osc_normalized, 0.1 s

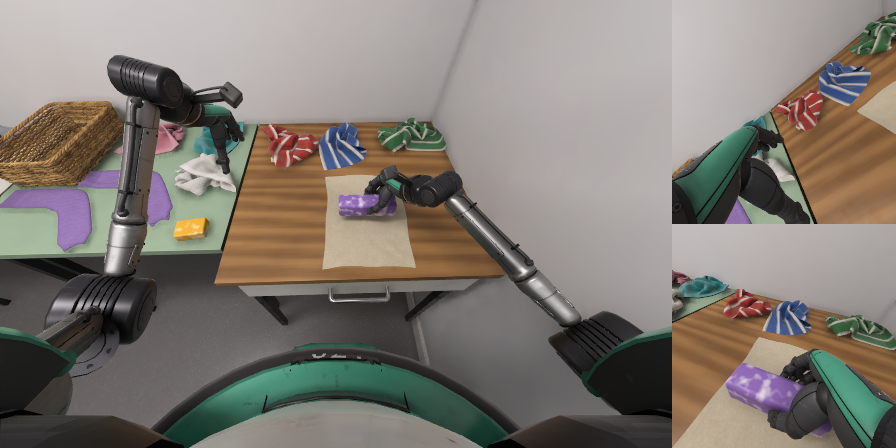R 509 -93 864, 0 47 -88, 100 2 0, 42, tips 15 18 124, 21 75 126, 4 75 125, -13 75 121, -27 84 109. L 544 245 1007, 0 0 -100, -100 0 0, 96, tips 15 12 123, 21 -106 124, 4 -106 125, -13 -107 122, -28 -104 102. Base. Head 0 52. Camera 104 2 1346, 57 0 -82, 0 -100 0

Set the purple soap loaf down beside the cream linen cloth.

[-0.001, -0.015, -0.002, 0.000, 0.000, 0.000, 0.43, 0.000, 0.000, 0.000, 0.000, 0.000, 0.000, 0.000, 0.000, 0.000, 0.000, 0.000, 0.000, 0.000, 0.000, 0.000, 0.000, 0.000, 0.000, 0.000, 0.000, 0.000, -1.00, 0.000, 0.000, 0.000, 0.000, 0.000, 0.000, 0.000, 0.000, 0.000, 0.000, 0.000, 0.000, 0.000, 0.000, 0.000, 0.001, 0.008, 0.001, 0.000, 0.000]
